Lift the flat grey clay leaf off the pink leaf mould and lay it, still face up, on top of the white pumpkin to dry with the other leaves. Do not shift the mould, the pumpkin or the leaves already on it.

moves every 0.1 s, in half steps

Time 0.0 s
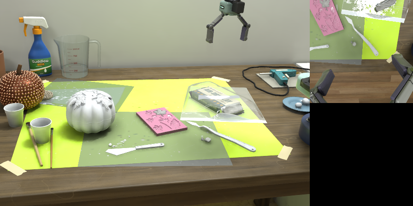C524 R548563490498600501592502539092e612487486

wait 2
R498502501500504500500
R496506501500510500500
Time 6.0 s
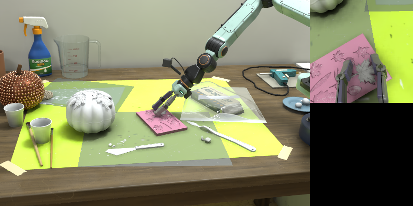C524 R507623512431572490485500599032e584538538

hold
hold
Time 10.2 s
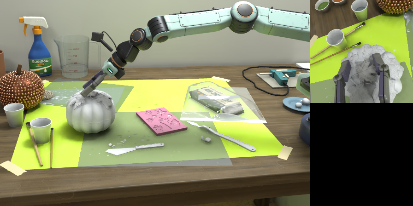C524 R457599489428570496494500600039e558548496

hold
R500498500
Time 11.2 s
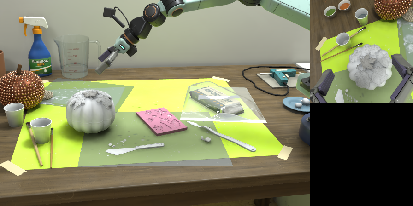C524 R467581490428569496494500600091e565530506

R544472502
hold
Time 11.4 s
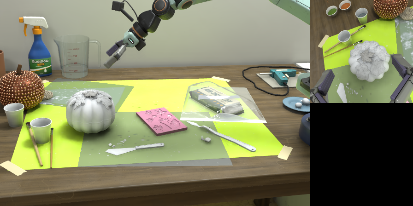C524 R471578490428569496494500600091e569525509

hold
hold
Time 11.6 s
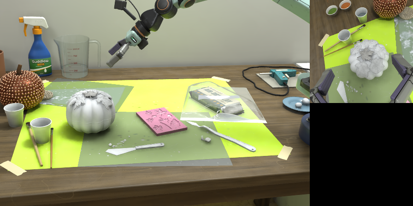C524 R472578490428569496494500600091e569524510

hold
hold
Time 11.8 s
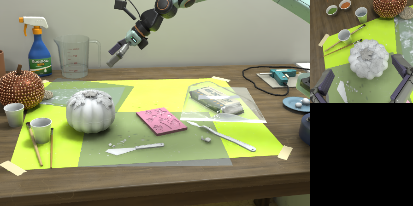C524 R472578490428570496494500600091e569524510

hold
hold
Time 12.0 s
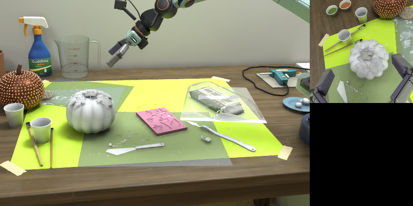C524 R472578490428570496494500600091e569524510

hold
hold
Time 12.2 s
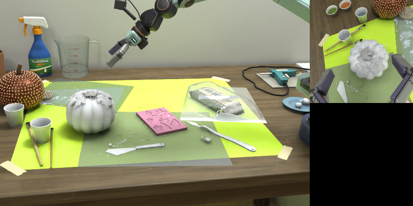C524 R472578490428570496494500600091e569525510

done
